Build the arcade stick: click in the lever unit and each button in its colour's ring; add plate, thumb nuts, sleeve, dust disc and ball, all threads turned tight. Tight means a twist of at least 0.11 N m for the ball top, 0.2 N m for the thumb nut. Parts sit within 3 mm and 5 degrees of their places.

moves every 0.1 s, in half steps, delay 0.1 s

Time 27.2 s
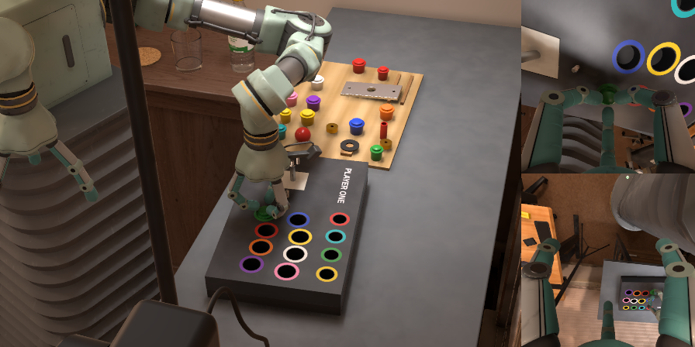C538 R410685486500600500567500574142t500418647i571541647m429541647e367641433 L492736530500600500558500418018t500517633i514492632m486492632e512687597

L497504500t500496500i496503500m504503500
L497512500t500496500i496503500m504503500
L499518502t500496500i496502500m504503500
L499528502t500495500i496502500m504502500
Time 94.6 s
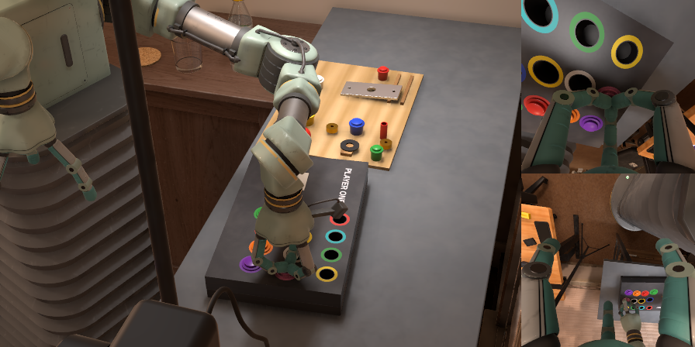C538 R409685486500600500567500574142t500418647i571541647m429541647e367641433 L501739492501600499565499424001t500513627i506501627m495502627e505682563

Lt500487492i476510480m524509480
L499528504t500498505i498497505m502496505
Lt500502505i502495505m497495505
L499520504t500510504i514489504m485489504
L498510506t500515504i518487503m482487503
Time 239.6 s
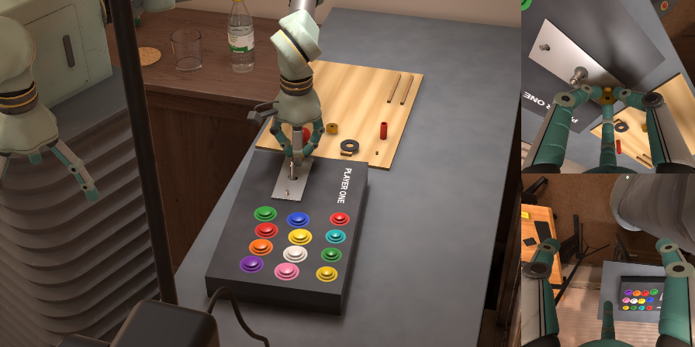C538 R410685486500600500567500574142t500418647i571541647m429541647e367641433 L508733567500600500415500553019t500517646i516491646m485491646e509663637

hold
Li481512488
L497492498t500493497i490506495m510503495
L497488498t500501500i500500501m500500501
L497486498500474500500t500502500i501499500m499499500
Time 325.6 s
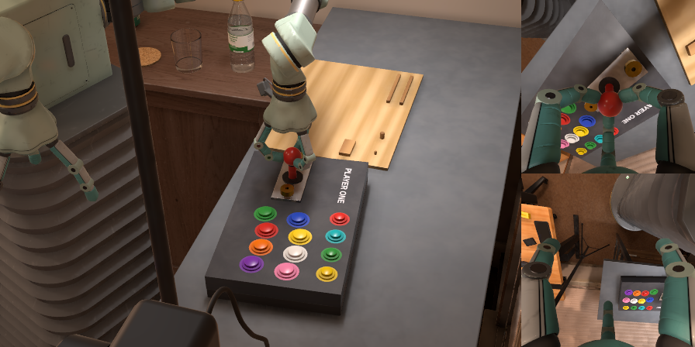C538 R410685486500600500567500574142t500418647i571541647m429541647e367641433 L505727554500600500550500587028t500524632i518490632m481490632e514658623

L502502501500626500500
L502502501500644500500
L500502500500652500500
L501502498500654500500
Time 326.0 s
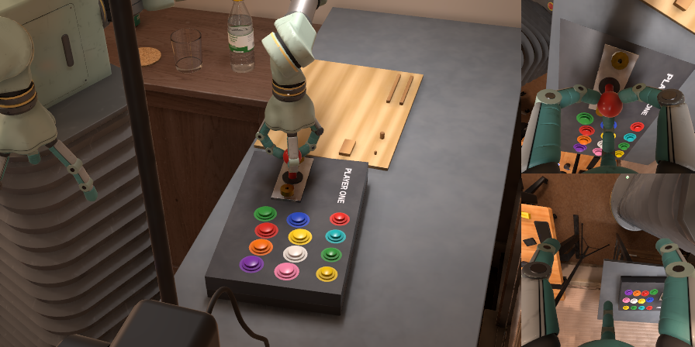C538 R409685486500600500567500574142t500418647i571541647m429541647e367641433 L505728554500600500584500555028t500524632i518490631m481490631e514655622

L501502498500656500500e500474490
L501502498500656500500
L498502499500654500500
L498500499500654500500
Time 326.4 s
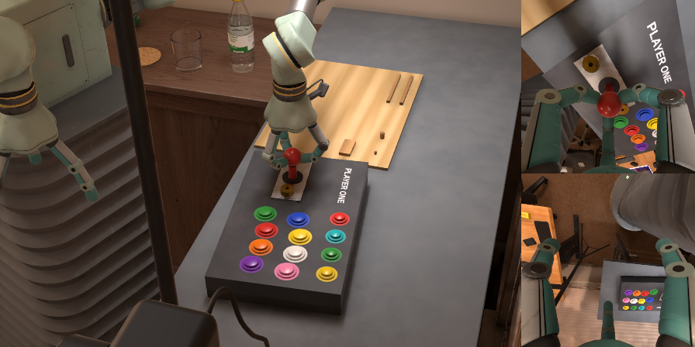C538 R410685486500600500567500574142t500418647i571541647m429541647e367641433 L505728554500600500594500465028t500524631i518490631m481489631e514651622

L498500499500654500500
L497502498500656500500e501478486
L497502498500656500500
L495500496500656500500
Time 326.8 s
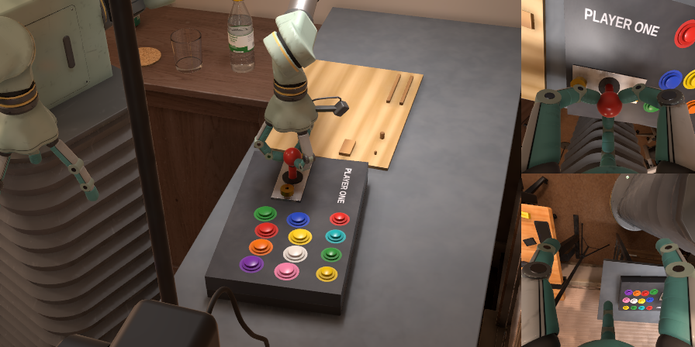C538 R410685486500600500567500574142t500418647i571541647m429541647e367641433 L505728554500600500547500412028t500524631i518490631m481489631e513648621

L495500496500656500500
L494500498500656500500
L494500498500656500500
L493500500500654500500e500492490
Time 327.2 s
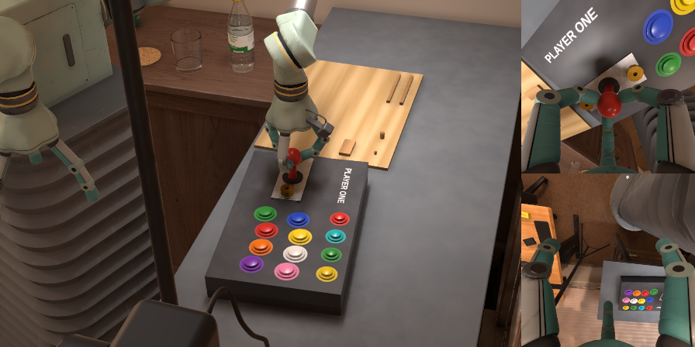C538 R410685486500600500567500574142t500418647i571541647m429541647e367641433 L506728554500600500456500410028t500523631i518489631m481489631e513645620

L493500500500654500500
L494500501500654500500e501504496
L494500501500656500500
L494502501500656500500e502506494
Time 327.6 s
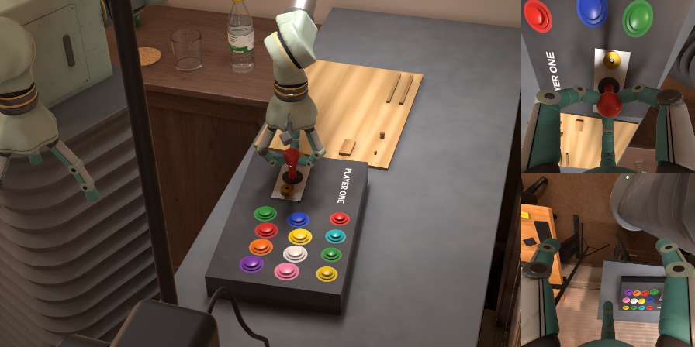C538 R410685486500600500567500574142t500418647i571541647m429541647e367641433 L505728554500600500404500472028t500523631i518489631m481489632e513643619

L494500501500656500500i494506497m508507496e502506494
L494500501500654500500
L496500502500630500500
L496500502500584500500
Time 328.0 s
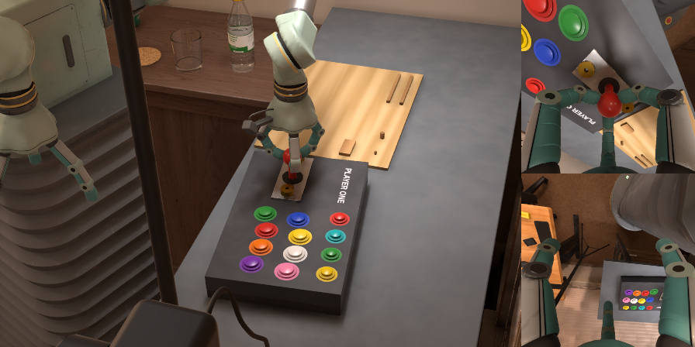C538 R410685486500600500567500574142t500418647i571541647m429541647e367641433 L505728553500600500415500553028t500523632i517490632m480489632e513643619

L496500502500542500500
hold
hold
hold
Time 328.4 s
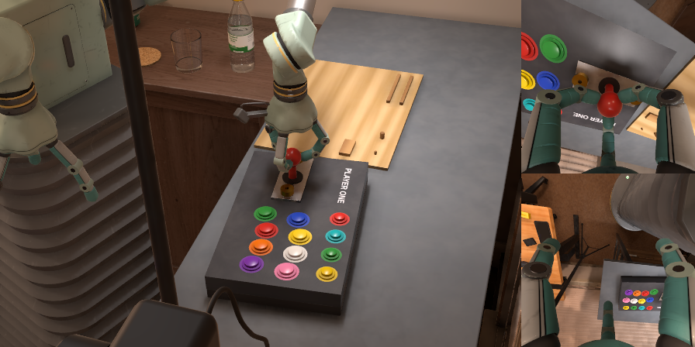C538 R410685486500600500567500574142t500418647i571541647m429541647e367641433 L505728553500600500440500580028t500523632i517490632m480489632e513642619

Lt500496498i496505498m506505497
Lt500499499i498502499m502502499
Lt500501500i501500500m499500500
Lt500502500i502499500m498499500
L496500505t500503500i503498500m498499500
Lm498499500
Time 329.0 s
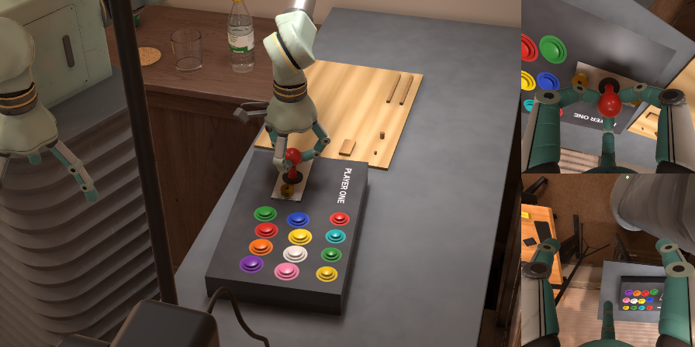C538 R410685486500600500567500574142t500418647i571541647m429541647e367641433 L505728553500600500441500581032t500526632i519489632m478488632e513642619

Lt500501500
hold
L497496500500492500500i502499500
L498496499500454500500
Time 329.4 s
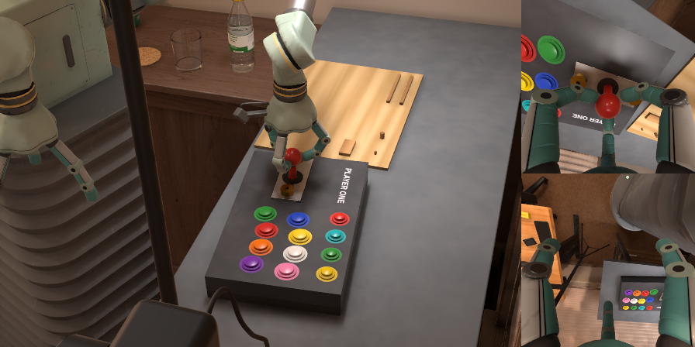C538 R410685486500600500567500574142t500418647i571541647m429541647e367641433 L505728554500600500441500581036t500527632i521488632m477487632e513643619

L498496499500408500500
L499498502501370498500t500500501m500499501
L499498502501354498500
L499498502500348500500i501499501
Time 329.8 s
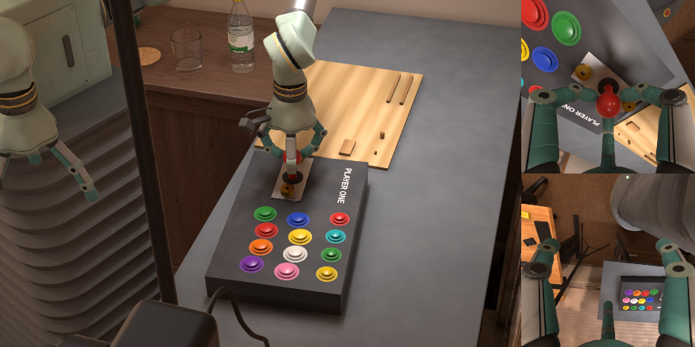C538 R410685486500600500567500574142t500418647i571541647m429541647e367641433 L505728554500600500416500554037t500527632i522487632m477487632e513644620

L497498500500348500500
L497498500500346500500e503522500
L497498500500346500500
L497496500500346500500
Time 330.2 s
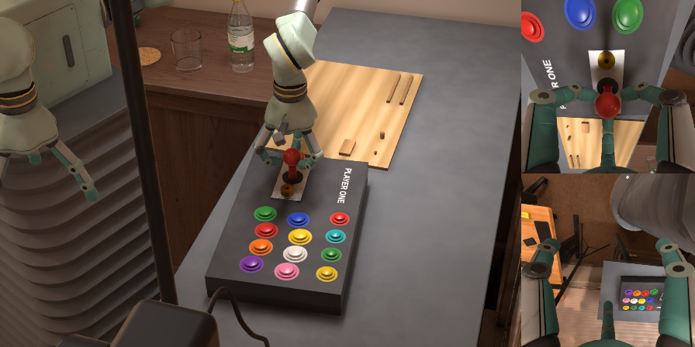C538 R410685486500600500567500574142t500418647i571541647m429541647e367641433 L505728554500600500407500464038t500527633i523486633m477486633e513648621

L499498502500346500500
L499496502501346498500
L499498502501346498500e502520501
L497498500501348498500
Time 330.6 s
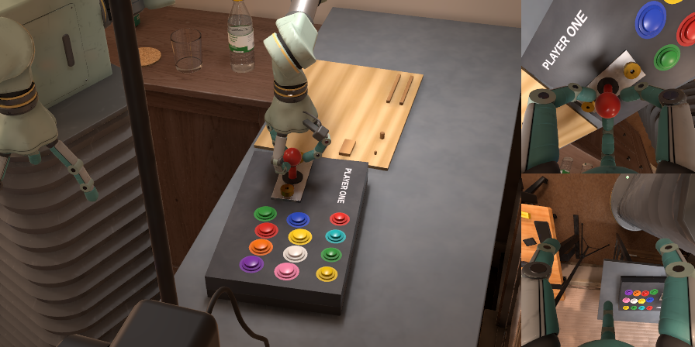C538 R410685486500600500567500574142t500418647i571541647m429541647e367641433 L505728554500600500465500406038t500527633i523486633m477486633e514652622

L497498500500348500500
L497496500500348500500
L497496500500346500500
L497498500500346500500
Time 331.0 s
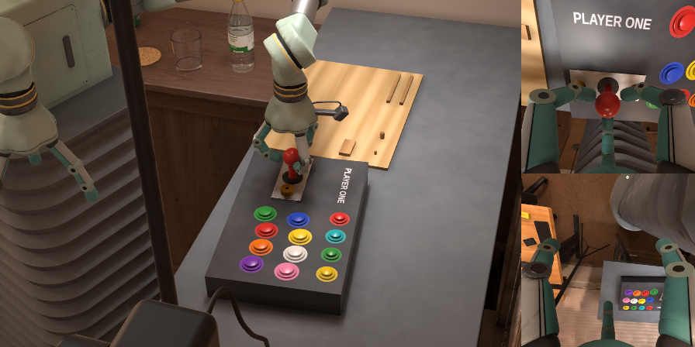C538 R410685486500600500567500574142t500418647i571541647m429541647e367641433 L505728554500600500545500411038t500527633i523486633m477486633e514655623

L497498500501346498500e502520501
L497498500501346498500
L497496500501348498500
L497498500500348500500
